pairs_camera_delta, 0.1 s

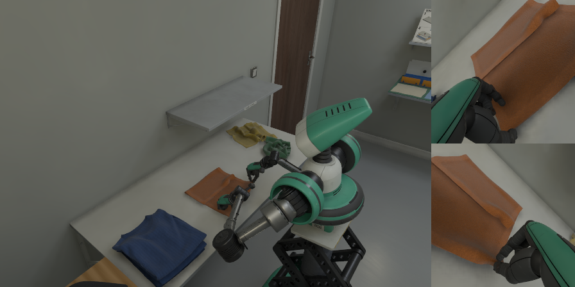R 209 210 1761, -2 83 56, -84 -32 44, 0, tips 15 36 125, 17 51 126, 6 45 63, -10 43 56, -22 42 51. L 63 355 1609, 2 85 53, 70 37 -62, 27, tips 15 -17 125, 15 -75 125, 6 -44 74, -10 -40 66, -21 -39 60. Base. Camera 1170, -2 -85 -53

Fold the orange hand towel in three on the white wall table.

R: position x=+0 y=+0 z=+0 thumb thumb_x=+3 thumb_y=+26 thumb_z=-11 index index_x=+5 index_y=-23 index_z=-12 middle middle_x=+0 middle_y=+0 middle_z=+0 ring ring_x=+0 ring_y=+0 ring_z=+0 little little_x=+0 little_y=+0 little_z=+0 | L: position x=+0 y=+2 z=+1 rotation rx=-0.4 ry=+0.2 rz=-0.2 grip=-7 thumb thumb_x=+0 thumb_y=-5 thumb_z=+0 index index_x=+0 index_y=+5 index_z=+0 middle middle_x=+0 middle_y=+0 middle_z=+0 ring ring_x=+0 ring_y=+0 ring_z=-1 little little_x=+0 little_y=+0 little_z=+0 | base forward=+0 left=+0 turn_left=+0.0
